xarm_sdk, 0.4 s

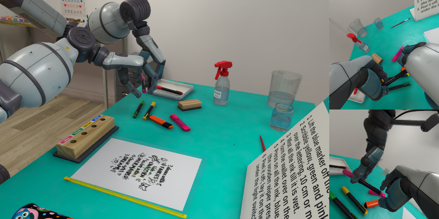R 631 339 123, 36 19 -91, 82 40 40, 23, tips 22 36 153, 34 80 155, 9 80 155. L 587 439 123, -31 -14 -94, -85 -41 35, 9, tips 22 -43 152, 34 -73 155, 9 -73 154. Base. Camera 984 -428 450, -30 85 -43, 93 35 4
right.set_servo_cartesian([631.0, 339.1, 123.4, 156.1, -0.6, 116.4])
right.set_gripper_position(166)
right.move_thumb(21.5, 36.4, 153.4)
right.move_index(34.0, 80.0, 154.8)
right.move_middle(8.8, 80.3, 154.6)
left.set_servo_cartesian([587.0, 438.8, 123.0, 159.8, 0.3, -64.5])
left.set_gripper_position(63)
left.move_thumb(21.8, -43.4, 152.5)
left.move_index(33.5, -72.6, 154.5)
left.move_middle(9.3, -72.5, 153.6)
base.move(0.0, 0.0, 0.0)

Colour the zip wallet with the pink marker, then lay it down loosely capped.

right.set_servo_cartesian([618.6, 362.2, 123.3, 156.7, -0.7, 116.7])
right.set_gripper_position(168)
right.move_thumb(21.3, 36.0, 153.5)
right.move_index(34.0, 79.9, 154.9)
right.move_middle(8.8, 80.2, 154.6)
left.set_servo_cartesian([586.9, 438.6, 123.0, 159.8, 0.3, -64.5])
left.set_gripper_position(0)
left.move_thumb(22.6, -52.0, 150.1)
left.move_index(32.7, -67.8, 153.0)
left.move_middle(8.9, -67.9, 151.7)
